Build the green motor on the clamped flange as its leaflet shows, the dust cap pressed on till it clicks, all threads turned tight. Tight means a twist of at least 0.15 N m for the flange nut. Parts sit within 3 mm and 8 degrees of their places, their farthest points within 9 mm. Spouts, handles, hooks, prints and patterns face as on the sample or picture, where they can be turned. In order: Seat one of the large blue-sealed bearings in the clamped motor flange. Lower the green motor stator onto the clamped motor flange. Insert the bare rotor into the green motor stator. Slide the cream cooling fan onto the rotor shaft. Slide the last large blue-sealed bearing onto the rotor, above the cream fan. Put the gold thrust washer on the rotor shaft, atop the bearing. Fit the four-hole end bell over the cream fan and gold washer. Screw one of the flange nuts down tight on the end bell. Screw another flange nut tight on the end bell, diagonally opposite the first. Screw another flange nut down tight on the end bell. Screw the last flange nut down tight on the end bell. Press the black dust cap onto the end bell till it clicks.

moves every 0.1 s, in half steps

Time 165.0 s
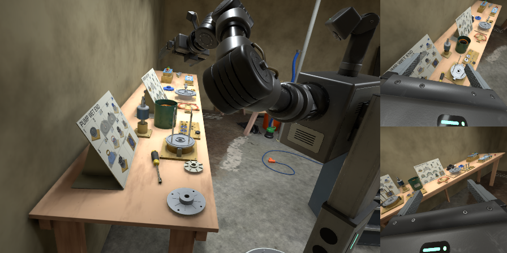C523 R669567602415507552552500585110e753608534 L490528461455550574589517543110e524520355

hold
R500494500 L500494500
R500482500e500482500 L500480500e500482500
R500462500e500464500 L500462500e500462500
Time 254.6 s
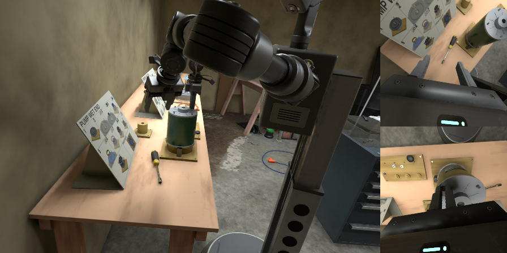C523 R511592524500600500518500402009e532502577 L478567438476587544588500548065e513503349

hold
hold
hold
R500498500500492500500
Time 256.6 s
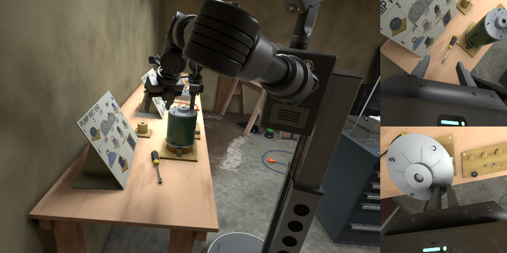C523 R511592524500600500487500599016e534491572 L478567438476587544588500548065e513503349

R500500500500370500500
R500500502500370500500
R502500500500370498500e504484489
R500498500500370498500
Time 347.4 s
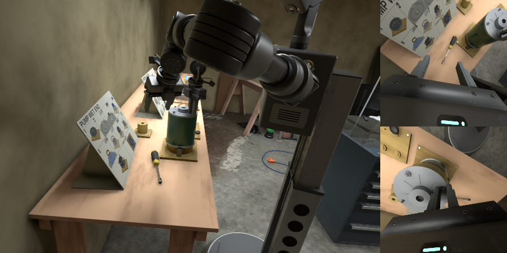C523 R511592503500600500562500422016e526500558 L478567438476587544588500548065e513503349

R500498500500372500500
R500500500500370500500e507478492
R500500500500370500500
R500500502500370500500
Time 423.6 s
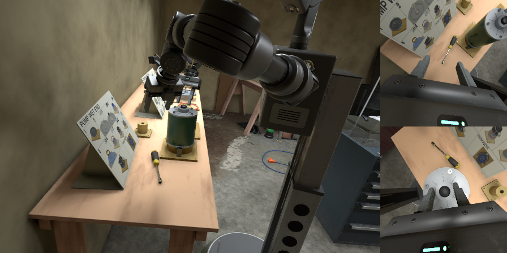C523 R500582512484588456406500534052e542504594 L478567438476587544588500548065e513503349

R510436539
R518442568e558462551
R525454589e570472563
R528468594e573484567
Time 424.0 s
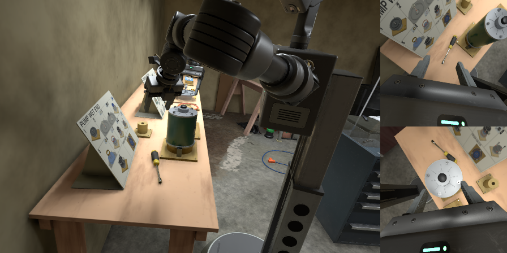C523 R503572522484588456406500534081e552497602 L478567438476587544588500548065e513502349

R526480585e565496556
R519488563e549498541
R511492545
R504496522500500500500
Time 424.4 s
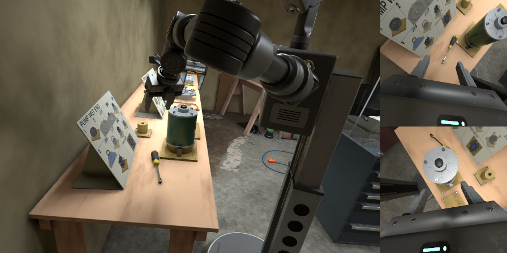C523 R507569536484588456406500534081e562497611 L478567438476587544588500548065e513503349

hold
hold
hold
hold
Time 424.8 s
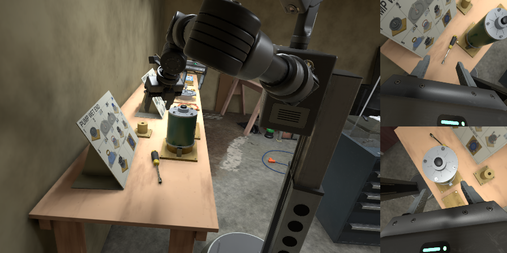C523 R507569537484588456406500534081e563497611 L478567438476587544588500548065e513503349

hold
hold
hold
hold
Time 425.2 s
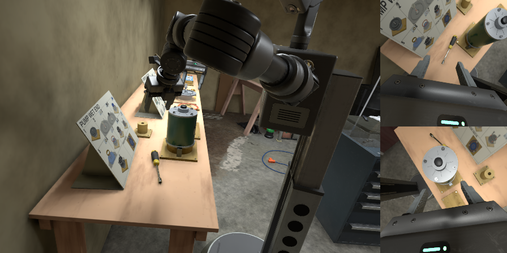C523 R507569537484588456406500534081e563497611 L478567438476587544588500548065e513503349

done
